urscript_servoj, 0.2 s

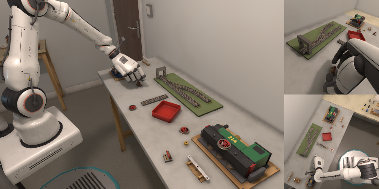R joints -16 20 112 -72 66 133, 638 -8 36, 38 -3 -93, -6 -100 0, 21, tips 24 37 155, 24 96 157, 9 62 105, -14 57 94, -30 56 84. Torso joints 456. Base. Camera 6 -746 541, 56 64 -54, 71 -70 -8
servoj([-0.2740, 0.3441, 1.9599, -1.2491, 1.1497, 2.3298])
rq_move(216)
set_thumb([0.024, 0.037, 0.155])
set_index([0.024, 0.096, 0.157])
set_middle([0.009, 0.062, 0.105])
set_ring([-0.014, 0.057, 0.094])
set_little([-0.030, 0.056, 0.084])
set_torso([0.456])
set_base([0.000, 0.000, 0.0000])

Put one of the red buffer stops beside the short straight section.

servoj([-0.2547, 0.3466, 1.9758, -1.2519, 1.1081, 2.3474])
rq_move(217)
set_index([0.025, 0.096, 0.156])
set_little([-0.030, 0.056, 0.083])
set_base([0.000, 0.000, -0.0001])
